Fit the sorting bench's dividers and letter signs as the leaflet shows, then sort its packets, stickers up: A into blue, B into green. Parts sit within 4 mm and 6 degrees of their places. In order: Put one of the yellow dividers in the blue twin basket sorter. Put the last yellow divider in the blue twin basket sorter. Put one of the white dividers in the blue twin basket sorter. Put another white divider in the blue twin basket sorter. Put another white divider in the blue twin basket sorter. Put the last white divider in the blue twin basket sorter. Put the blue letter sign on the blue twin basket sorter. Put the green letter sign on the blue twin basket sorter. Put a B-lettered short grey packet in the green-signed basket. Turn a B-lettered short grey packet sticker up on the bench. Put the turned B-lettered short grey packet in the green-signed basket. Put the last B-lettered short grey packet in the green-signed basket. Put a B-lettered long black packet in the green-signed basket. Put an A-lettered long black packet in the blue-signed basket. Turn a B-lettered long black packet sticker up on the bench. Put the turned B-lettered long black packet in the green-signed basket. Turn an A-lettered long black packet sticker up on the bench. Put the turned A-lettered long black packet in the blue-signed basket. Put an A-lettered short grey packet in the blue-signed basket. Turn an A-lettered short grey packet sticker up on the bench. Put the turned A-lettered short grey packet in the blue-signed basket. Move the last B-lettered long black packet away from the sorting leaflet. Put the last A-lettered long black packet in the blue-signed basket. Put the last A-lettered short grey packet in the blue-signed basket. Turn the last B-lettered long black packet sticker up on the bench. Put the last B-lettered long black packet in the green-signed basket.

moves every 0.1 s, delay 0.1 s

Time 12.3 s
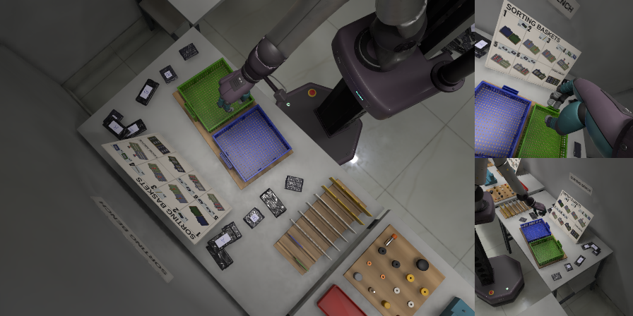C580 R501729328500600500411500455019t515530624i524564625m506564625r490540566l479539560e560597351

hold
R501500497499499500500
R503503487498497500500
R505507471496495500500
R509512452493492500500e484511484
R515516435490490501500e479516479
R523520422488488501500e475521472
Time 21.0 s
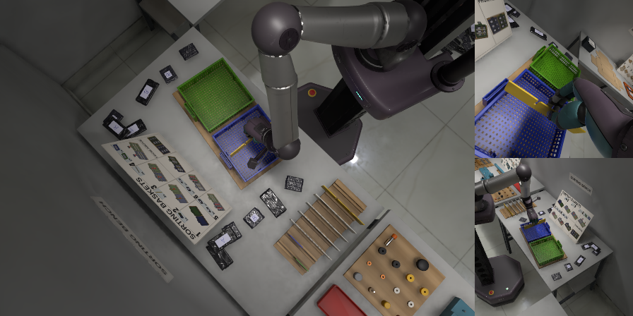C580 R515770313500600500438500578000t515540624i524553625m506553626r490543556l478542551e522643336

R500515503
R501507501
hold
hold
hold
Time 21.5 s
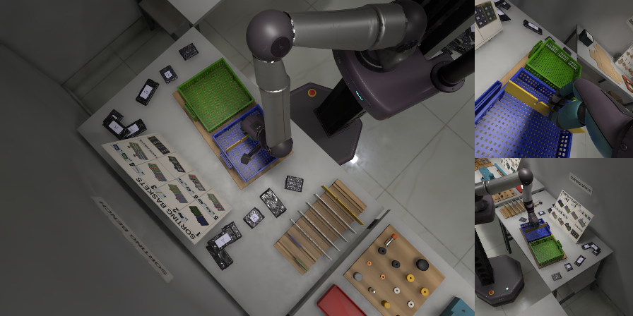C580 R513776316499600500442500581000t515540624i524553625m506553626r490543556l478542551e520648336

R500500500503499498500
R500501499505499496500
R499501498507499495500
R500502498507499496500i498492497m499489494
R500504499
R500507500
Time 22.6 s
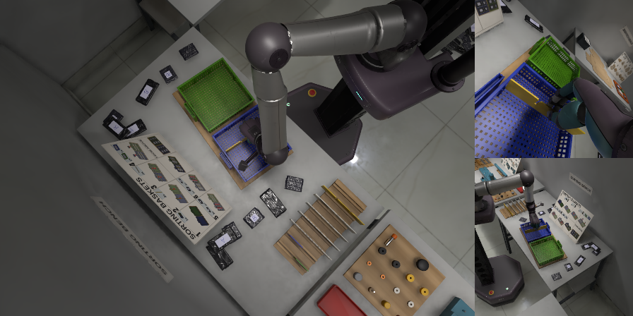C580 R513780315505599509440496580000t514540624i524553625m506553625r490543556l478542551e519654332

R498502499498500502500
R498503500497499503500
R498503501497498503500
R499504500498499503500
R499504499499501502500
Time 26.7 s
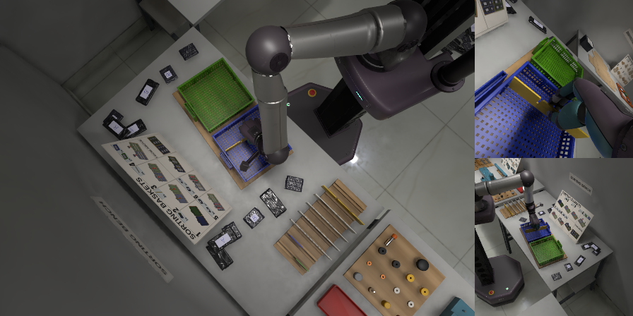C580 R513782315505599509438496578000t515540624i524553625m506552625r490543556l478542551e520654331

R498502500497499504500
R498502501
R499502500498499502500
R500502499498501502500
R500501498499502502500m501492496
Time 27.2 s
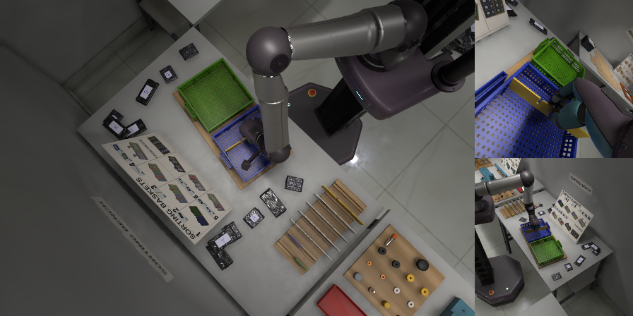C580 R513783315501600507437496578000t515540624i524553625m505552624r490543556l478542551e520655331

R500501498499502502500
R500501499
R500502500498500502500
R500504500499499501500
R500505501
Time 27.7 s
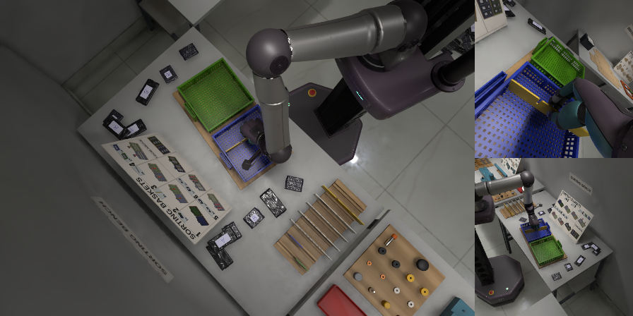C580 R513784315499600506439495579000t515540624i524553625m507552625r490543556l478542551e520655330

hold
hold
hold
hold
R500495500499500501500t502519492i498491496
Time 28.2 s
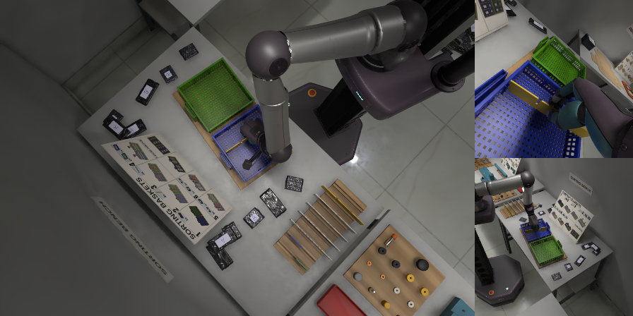C580 R513785315499600506438495578000t516540624i524553625m507552625r490543556l478542551e520656330

R500489500498499502500
R501485501496498505500
R501484502495497508500
R502486503494497509500
R502488503494498509500
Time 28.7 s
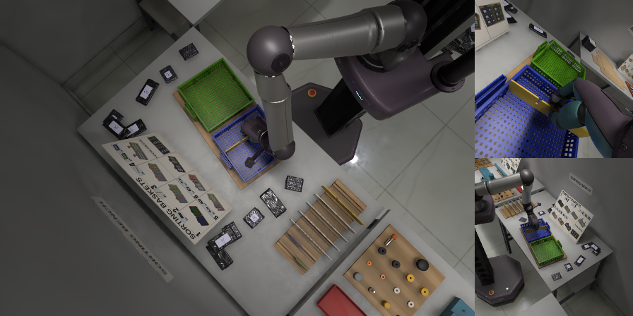C580 R513781315494600502437495577000t516540624i524553625m507552625r490543556l478542551e520652330

R502493503496499506500
hold
hold
hold
R500500500503500497500
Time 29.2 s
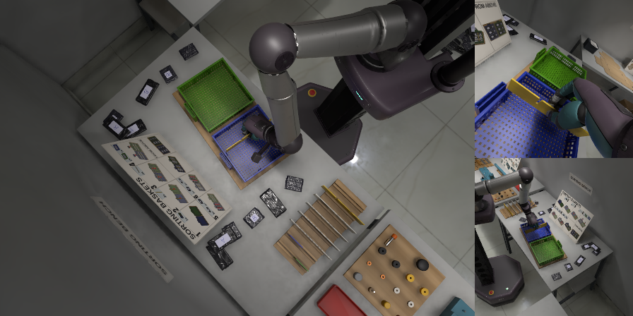C580 R513778316486599496436494576000t516540624i524553625m507552625r490543556l478542551e521650330

R499501499505500493500
R499501498507500491500
R499502499507501491500
R500505499505501494500
R500508500
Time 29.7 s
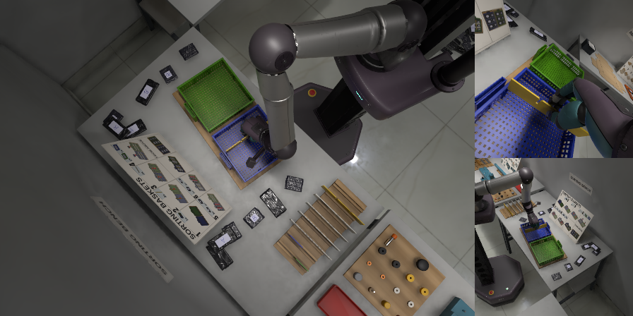C580 R513779315496600505435494576000t516540624i524553625m507552625r490543556l478542551e521650330

R500509501
R500507501
R499504500e498506501
R497501499e498504503
R498501499499500501500
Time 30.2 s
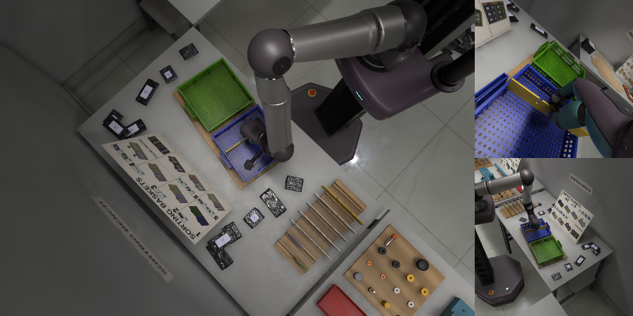C580 R513782315498600506436494576000t516540624i524553625m507552625r490543556l478542551e521653329

R500502500498499502500
R500503501497498503500
R500503502
R500502501498500502500
R501501500499501502500
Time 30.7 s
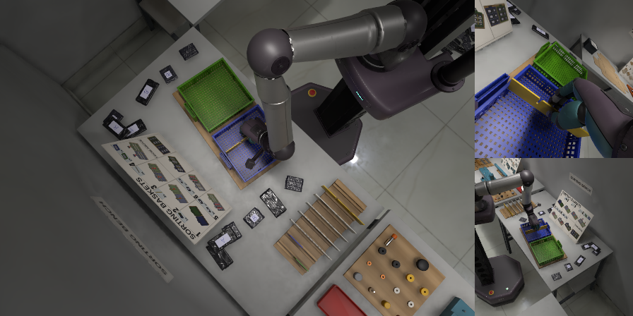C580 R512783315495600503435494575000t515540624i524553625m507552625r490543556l478542551e520654329

R501501499499502502500
R501501499499502502500
hold
R500501501499500501500
R501503502499499501500
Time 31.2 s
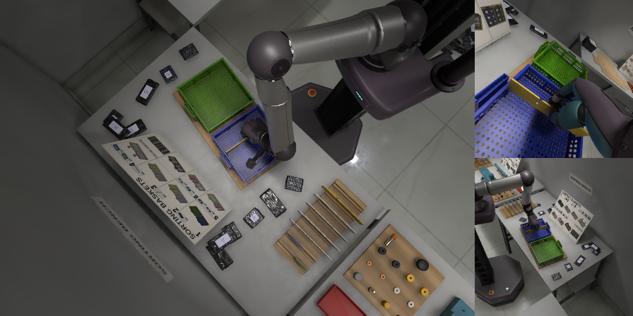C580 R513784315493600502437494577000t515540624i524553625m507552625r490543556l478542551e520655329

R501505502
R501504502500499500500
hold
hold
hold
R501508501
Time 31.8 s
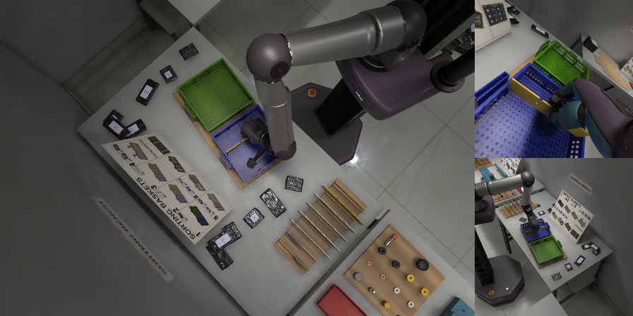C580 R513785315492600502436494576000t516540624i524553625m507552625r490543556l478542551e520656328

R501517501t501519493m499492497
R500521501
R500519500t500514495i499493498m499494498
R500512501t500505498i500498499m499498498
Rt500499500i500501500m500501499
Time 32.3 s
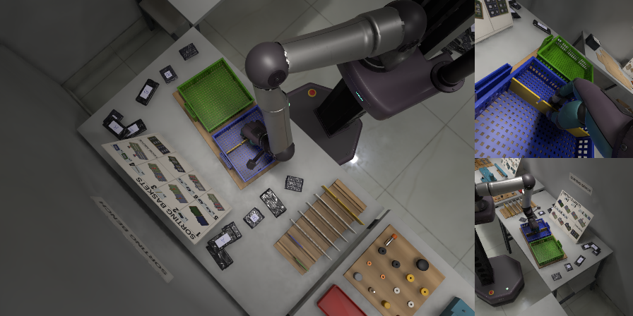C580 R513792315493600502436494576000t516540624i524554626m507552626r490543556l478542551e520662327

Rt500497500i500503500m500503500
Rt500495500i500505500m501505500
Rt500488500i499512500m500514500r500498504l500499502
Rt500490500i499510500m500511500r500499503l500498505
Rm499507500r500498507l500499504
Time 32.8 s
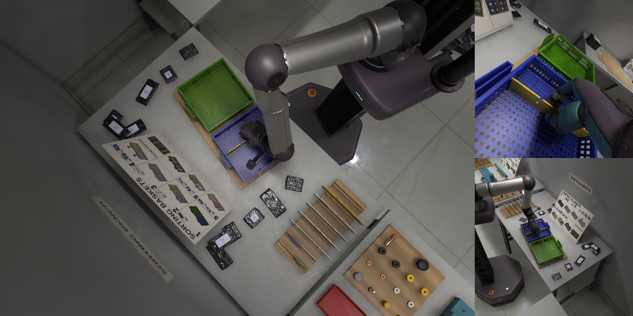C580 R513793315493600502436494576017t516531624i524563625m507563625r490542558l478541552e520664326

Rt500498500r500499504
Rr500500504l501500502
Rr500500502
Rr500500502l500500502
Rr500500502l500500502
Rr500500502
Rr500499501
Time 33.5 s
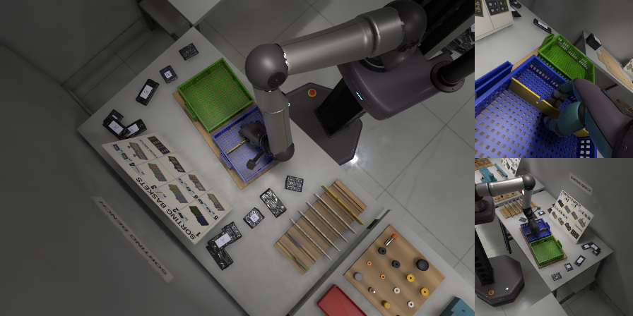C580 R513793315492600502436494576025t516527624i523566625m506566625r490541565l478540559e520664326

hold
R501497501l500499501
R501487501
R502475500500499500500
R511466494500494500500
R522465485500488500500l501500500
R539476472500479499500
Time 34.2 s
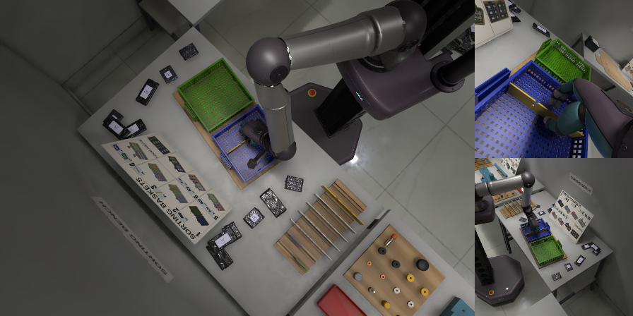C580 R514786315492600502434494575025t516527624i523566625m506566625r490540566l478539560e520657327

R553490463501472499500e517498464
R561499458501467499500
R564502456501466499500
R564502456501466498500
R564503456501466498500t500501500
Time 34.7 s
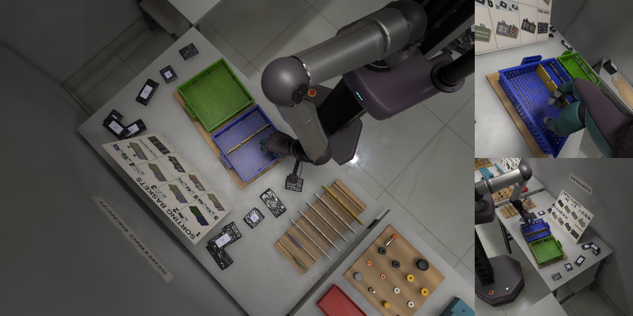C580 R536780299493600500409494542025t516527624i523566625m506566625r490540566l479539560e529655312

R564503457501466498500i500499500e534512457
R563503457501466499500e535511460
R564502457500466498500t500505499i500497500m500498500r500500499l500500499
R563502456500465498500t499501500i501500500m500500501r500500501l500501500
R564502456500465498500t500505499i500498499m500498499r500500499
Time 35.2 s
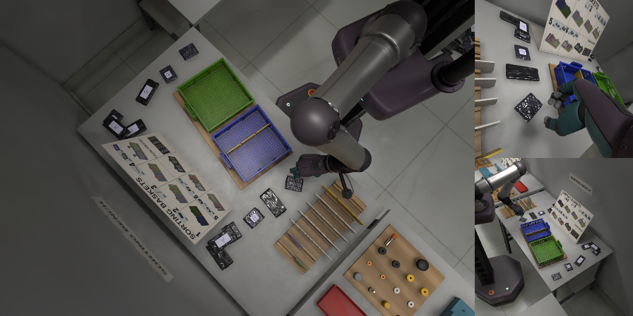C580 R565782279496600500401496490022t516529624i523565625m506566625r490540566l479539559e545660292

R563502456501466499500t500499500i500499500m500499500r500500501l500500501
R561502459501468499500i500500501
R556502462500470498500i500501501e533502482
R545501470500476498500e524502488
R532500478500482499500e514502493
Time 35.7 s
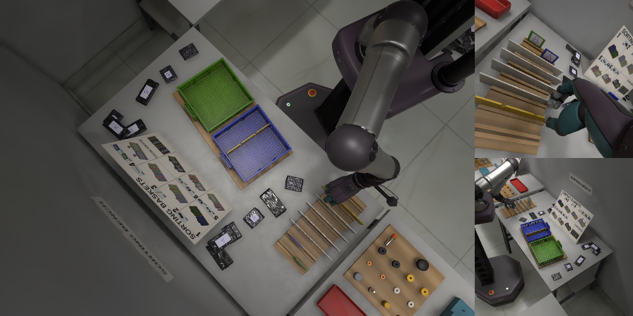C580 R593783259499600500418499442020t515529624i524565626m506564625r490540566l479539560e563661280

R517500488500490499500e509500496
Re503501499
R502499500
hold
R500499501
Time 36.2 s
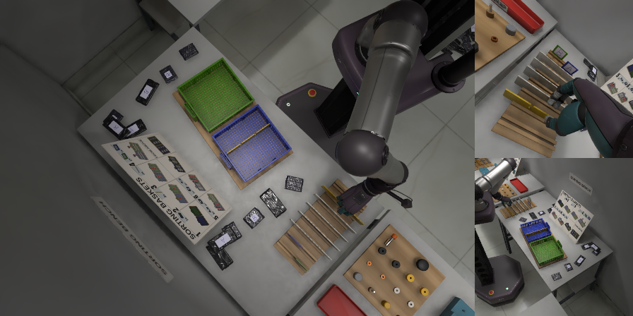C580 R601784253500600500429500429020t515529624i524565626m506564625r490540566l479539560e567661278

hold
hold
hold
R499499501
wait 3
R500511501
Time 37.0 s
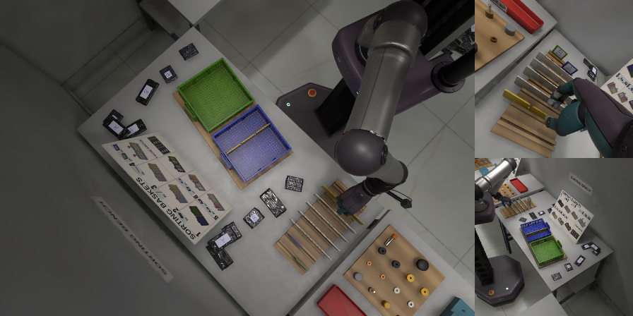C580 R601784253500600500429500430020t515529624i524565626m506564625r490540566l479539560e567661279

R500522501
R500528501
R500524501
R500515501
hold
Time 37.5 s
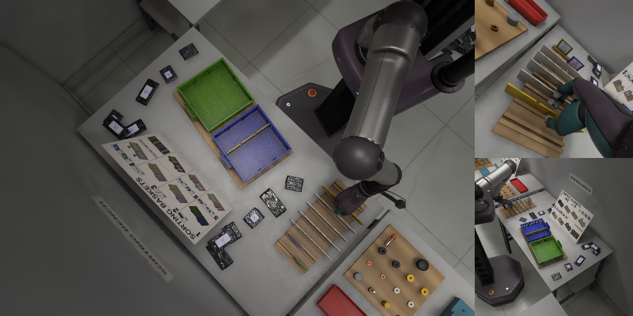C580 R601793253500600500429500430020t515529624i524565626m506564625r490540566l479539560e568668277

hold
Rt500504501i500493500m500495500
hold
Rt500504500i500493499m500495500
Rt500506500i500493500m500495500
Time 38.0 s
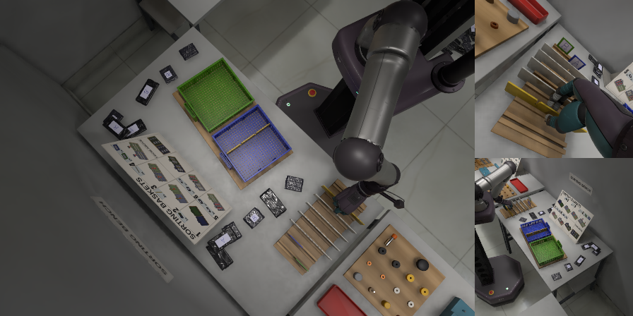C580 R601794253500600500429500430012t515532625i524559626m506560625r490540566l479539560e568670277

Rt500506500i500494500m500495500
Ri500494500m500495500
Rt500506500i500496499m500495500
Rt500505498i499496498m500498499
Rt501512495i498493497m500496497r500500498l500500498
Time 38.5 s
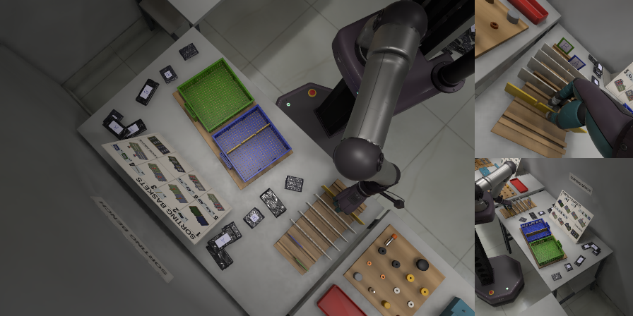C580 R600794253500600500429500430000t515538625i524553626m506553626r490540566l479539560e568670277

Rt502519492i497490496m499493496r500500497l501500497
Rt502520492i497489496m499493496r500500497
Ri497488495m499492496r500500497l501501497
Rr500500497
Rr500500497l500500498
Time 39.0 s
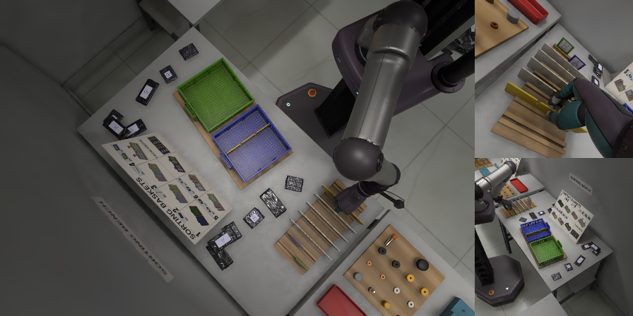C580 R600794253500600500429500430000t515539624i524552626m506552624r490540562l479540556e568670277

R501499502m500493496r500500497l500500498
R502499502
Rr500501497l500501498
hold
R501499501
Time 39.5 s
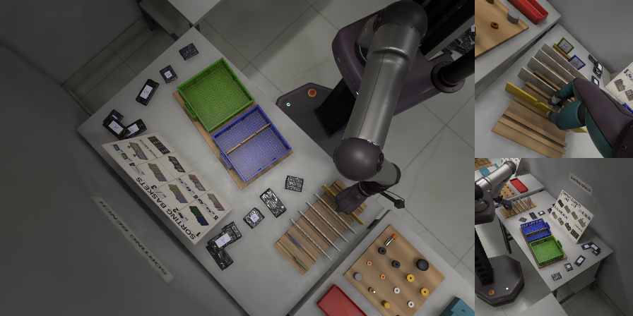C580 R601794253500600500429500430000t515539624i525552626m507552624r491540558l479540553e569670277

Rm499494497r499501499l500501498
hold
R500493501
R500482501r500501499
R500466502
R500453502
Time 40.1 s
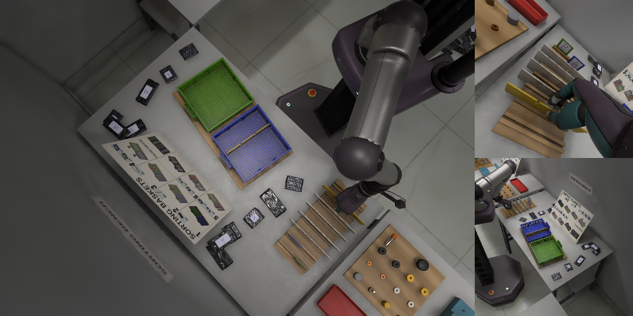C580 R601791253500600500429500430000t515539624i525552626m506552624r490542557l478542551e568668277

R500444501e491453513
R499441501e491450517
R495441503500502500500e490449521
R489442506500503500500e488448527
R478445510500506500500
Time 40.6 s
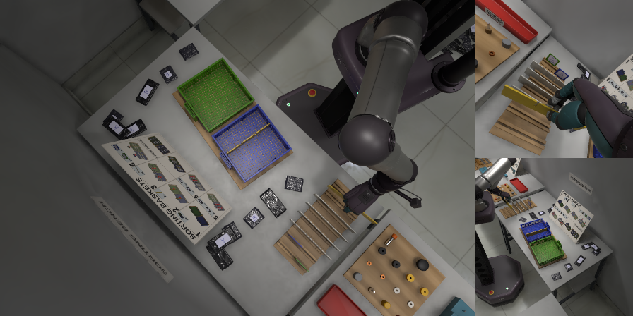C580 R600768253500600500429500430000t515539624i525551625m507553625r490542556l478542551e564647283

R465449515500510500500
R452457520500514500500
R442466524500517500500
R436474526500518500500
R433479527500519500500t504519492m499492496r500501499e479473547
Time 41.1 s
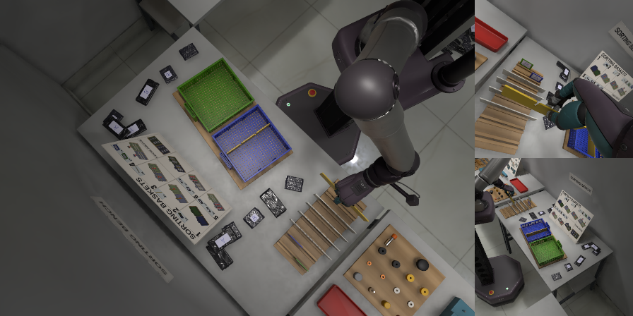C580 R584747260500600500418500443000t515540624i525551625m507553625r490542556l478542551e556625301

R432481528500519501500e482476547
R432482528501520501500e486477546
R432482529501520500500e491479545
R432483530500520500500e494481544
R433485534500521500500e496484541
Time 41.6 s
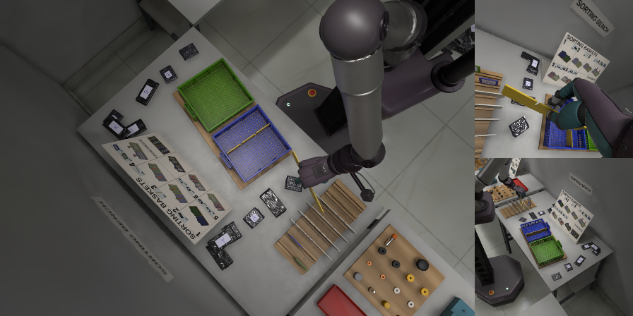C580 R553738271500600500405500469000t515540624i525551626m506553625r490543556l478542551e548614322

R435488538500521501500e497488537
R438491543500522501500e497491533
R440494547500522501500e496494530
R444498551500523500500
R447501555500523500500
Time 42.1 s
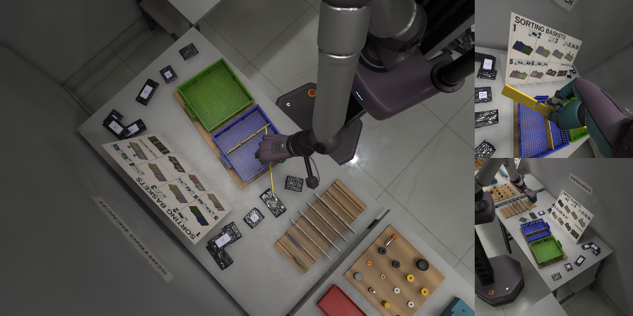C580 R524733288500600500400500502000t515540624i525551626m506553625r490543556l478542551e546608339

R452505558500524500500
R456508561500523501500
R460512564500523501500
R465515566500522501500e486510524
R468517568500522500500i496488495m499493496
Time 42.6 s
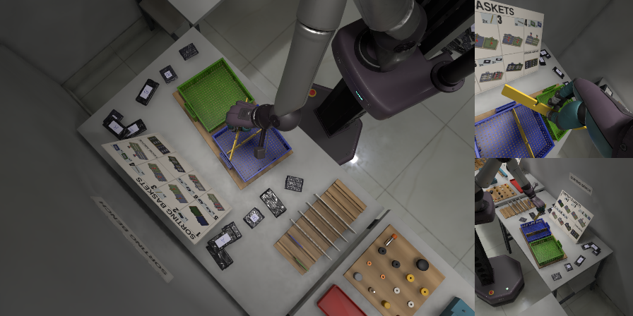C580 R502736313500600500407500537000t515540624i525551626m506553625r490543556l478542551e543609350

R471518568500522500500
R471518569500522500500
R472519568500522500500
R473522566500521501500
R475527561501520501500
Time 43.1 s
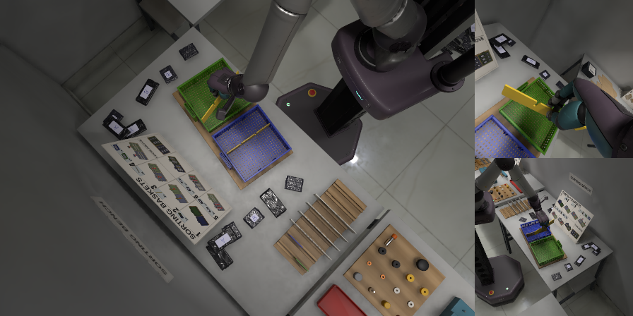C580 R488744343500600499425501566000t515540624i524551626m506553625r490543556l478542551e536615360

R481534549501516500500
R487542533500510500500e474537511
R494548517500505500500e473541506
R498551507
R500546502
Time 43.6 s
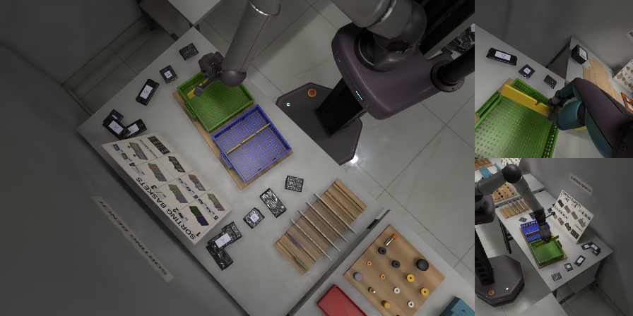C580 R479761363500600499441501581000t515540624i524551626m506553625r490543556l478542551e526629367

R501537500
R502524500500500501500
R502512499
hold
hold
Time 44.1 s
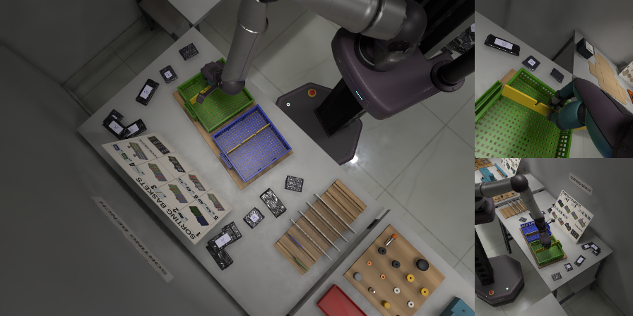C580 R479776363500600500442500581000t515540624i524551626m506553625r490543556l478542551e519642365

hold
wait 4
R501500499503502500500
R501501499506505500500
R501503498507506500500
R501503499507505500500i496487494m500493497
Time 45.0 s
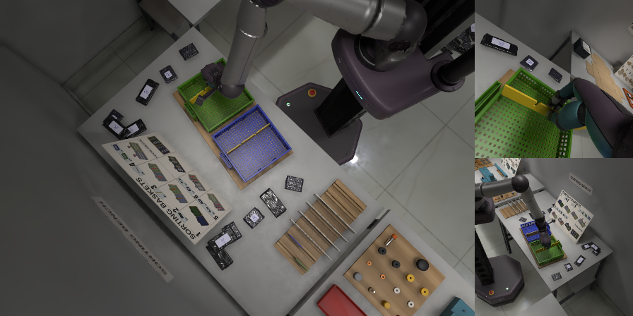C580 R479777363500600504445497583000t515540624i524551626m506553625r490543556l478542551e519643363

R501502499505503500500
R501500500
hold
hold
hold
R501499500500502499500
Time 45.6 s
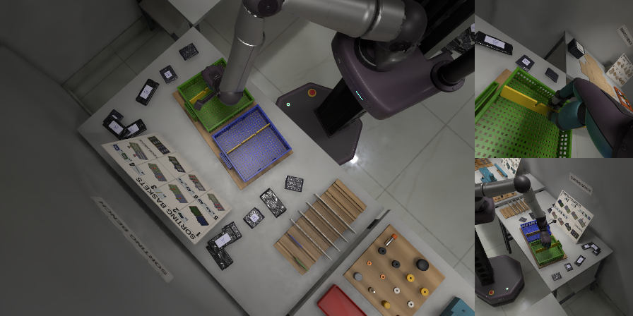C580 R479777363500600509448492585000t515540624i524551625m507554625r490543556l478542551e518646360

R501500500501503498500
R501503500
R501507500
R501508500
R500507500
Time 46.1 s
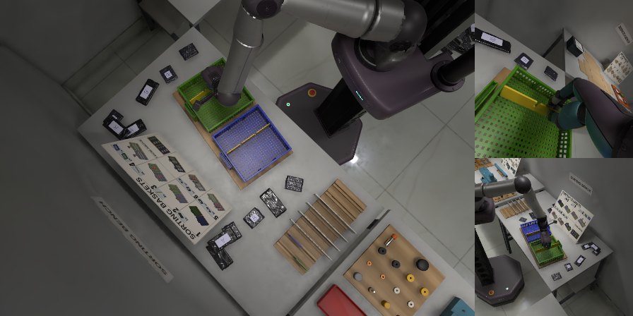C580 R479779363502599510450492586000t515540624i524551625m507554625r490543556l478542551e517647359

R499504499
R498502498500500501500
R498501499499500502500
R500502500498500503500
R501503501497499503500
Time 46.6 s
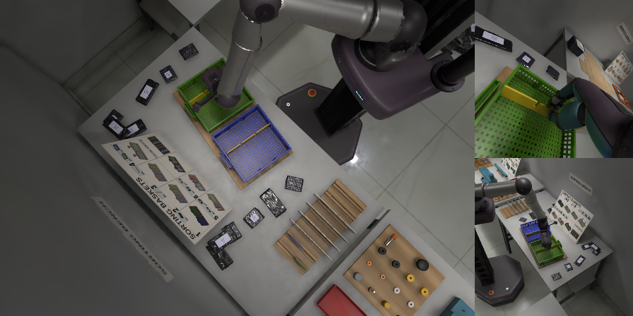C580 R478781363501599510450492586000t515540624i524551625m507553625r490543556l478542551e516650359

R501503501497498503500
R500501501498499502500
R501500499499501502500
R502500498
R502501498499503501500
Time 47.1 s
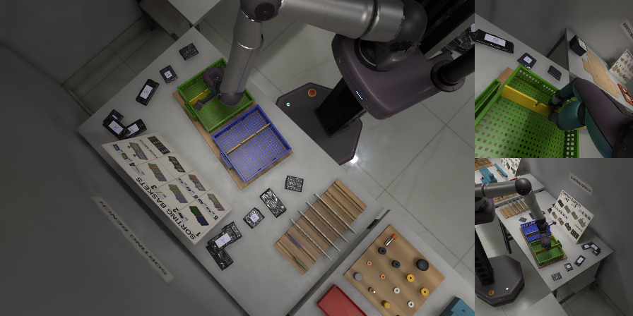C580 R478782363498600507450493586000t515539624i524551625m507553625r490543556l478542551e516650360

R501501499499501501500
R501502500
R501503501499499501500
R502505501
hold
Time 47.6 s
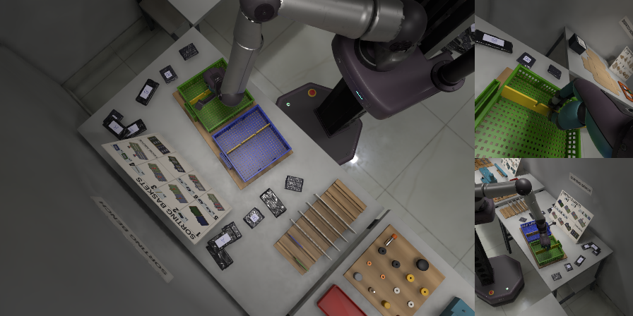C580 R479783363496600506451493587000t515540624i524551625m507553625r490543556l478542551e516650359

hold
hold
hold
R501509500t505519492
R501517500
R501522500
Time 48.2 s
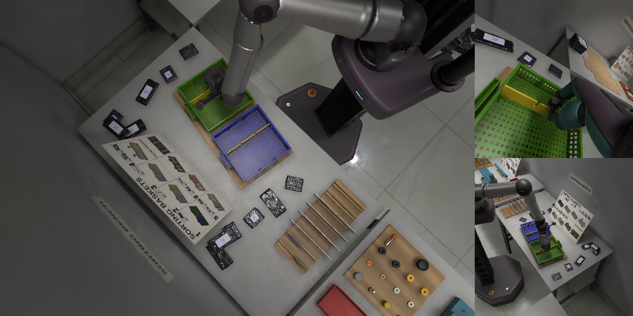C580 R479784363496600506451493587000t515540624i524551625m507553625r490543556l478542551e516652359

R501519500t504514495i498491496m499494497
R501512500t501505499i499497499m500498499
Rt500499500i500501500m500501500
Rt500497500i500503500m500503500
Rt500495500i500506500m500505500
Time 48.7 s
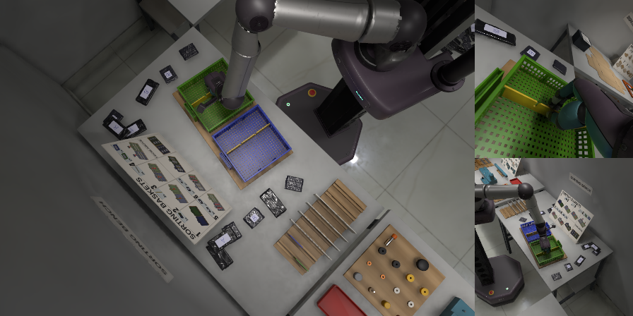C580 R479791363496600506451493587000t515539624i524552626m507554625r490543556l478542551e514658358

Rt500487500i500514500m500513500r500498504l500499504
Rt500491500m500510500r500499503l500499503
Rr500498507l501498506
Ri500502500r500499504l500499503
Rl500500503
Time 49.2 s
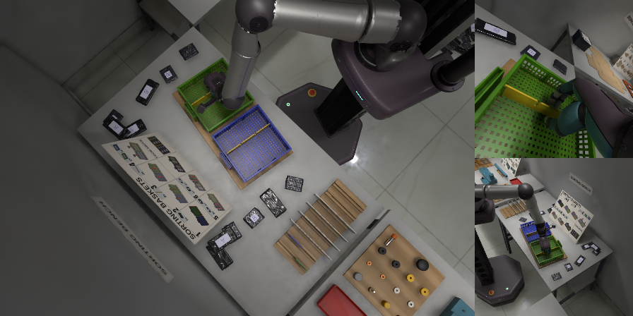C580 R479792363496600506451493587024t515528624i524566626m506566625r490541560l478540555e514659358

Rr500500502l500500502
Rr500500502
Rr500500502
Rr500500502l501500501
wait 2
R501488501
R502476499500499500500
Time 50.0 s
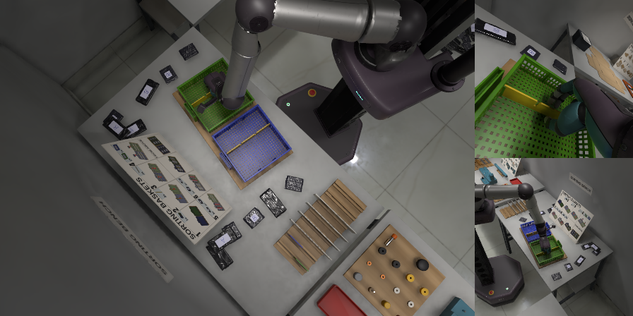C580 R479792363496600506451493587024t515527624i524566626m506567625r490540566l479540559e514658358

R511467490500495500500
R523468477500490500500
R537478462501483499500e508476481
R547490451501479499500e505488474
R553499445500476499500
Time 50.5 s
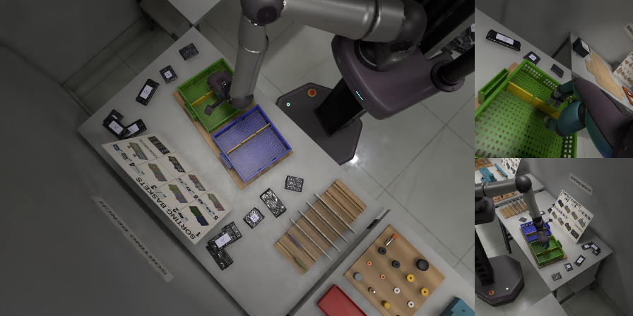C580 R486780356496600506442493581024t515527624i524566626m506567625r490540566l479540559e517647355

R555501444499475499500
R555502444499475499500
R555501444500475499500e504510461
R555502444500475499500e506512458
R555501444500475499500e509513455
